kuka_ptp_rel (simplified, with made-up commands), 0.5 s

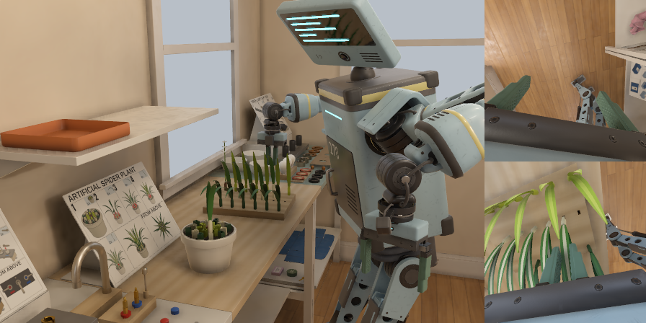R joints 104 116 -99 126 -94 84 129, 209 -533 200, 2 2 -100, -88 47 -1, 15. L joints 56 133 -73 136 97 -58 45, 137 524 227, -1 2 -100, 63 -78 -2, 110. Torso joints 504. Base. Camera 517 1375 686, -9 -97 -24, -99 10 -2

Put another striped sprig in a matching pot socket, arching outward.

R: PTP_REL {A1 1.93, A2 -0.22, A3 2.96, A4 2.56, A5 2.35, A6 4.16, A7 0.34}
R: GRIP(8.5)
L: PTP_REL {A1 0.21, A2 0.26, A3 0.04, A4 0.03, A5 0.22, A6 0.03, A7 -0.26}
SET_torso({t1 -1.0})
